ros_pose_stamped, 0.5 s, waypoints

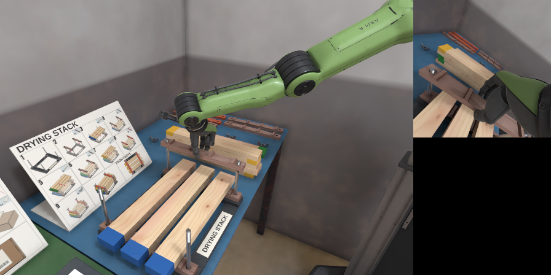R 385 -589 162, 0 -1 -100, -94 -35 0, 26, tips 16 26 124, 24 67 126, 7 67 125, -10 43 55. Base. Camera 844 -78 609, -60 -63 -50, -74 68 3
pose: {position: {x: 0.3852, y: -0.5891, z: 0.1618}, orientation: {x: 0.822, y: -0.569, z: 0.003, w: 0.004}}
gripper: {position: 0.0261}
thumb: {thumb_x: 0.0159, thumb_y: 0.0257, thumb_z: 0.1243}
index: {index_x: 0.0241, index_y: 0.0670, index_z: 0.1255}
middle: {middle_x: 0.0067, middle_y: 0.0666, middle_z: 0.1254}
ring: {ring_x: -0.0100, ring_y: 0.0427, ring_z: 0.0553}
base: {forward: 0.0000, left: 0.0000, turn_left: 0.000}

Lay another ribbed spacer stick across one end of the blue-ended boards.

pose: {position: {x: 0.3858, y: -0.5889, z: 0.1062}, orientation: {x: 0.822, y: -0.569, z: 0.003, w: 0.004}}
gripper: {position: 0.0111}
thumb: {thumb_x: 0.0176, thumb_y: 0.0474, thumb_z: 0.1182}
index: {index_x: 0.0233, index_y: 0.0578, index_z: 0.1229}
middle: {middle_x: 0.0061, middle_y: 0.0555, middle_z: 0.1213}
ring: {ring_x: -0.0100, ring_y: 0.0428, ring_z: 0.0552}
